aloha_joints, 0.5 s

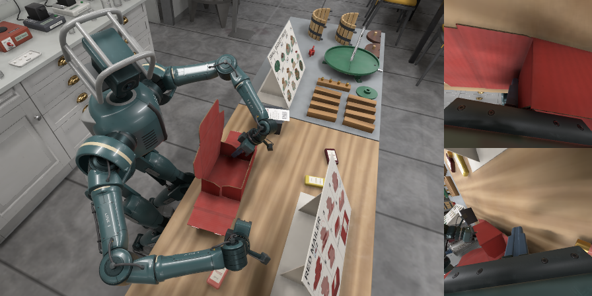R joints 66 60 -62 83 -61 77 23, 509 -264 839, 6 70 -71, -8 -71 -70, 0. L joints 104 16 -123 74 -39 88 33, 423 85 803, -56 -7 -82, -12 -98 16, 2. Torso joints 248. Base. Camera 509 -668 1706, -12 65 -75, 98 19 0
[1.814, 0.283, -2.153, 1.298, -0.682, 1.532, 0.581, 0.02, 1.147, 1.056, -1.076, 1.453, -1.072, 1.345, 0.395, 0.00, 0.248, 0.000, 0.000, 0.000]

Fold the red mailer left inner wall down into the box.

[1.786, 0.316, -2.131, 1.290, -0.662, 1.531, 0.529, 0.00, 1.051, 1.091, -1.047, 1.401, -0.975, 1.320, 0.245, 0.00, 0.248, 0.000, 0.000, 0.000]
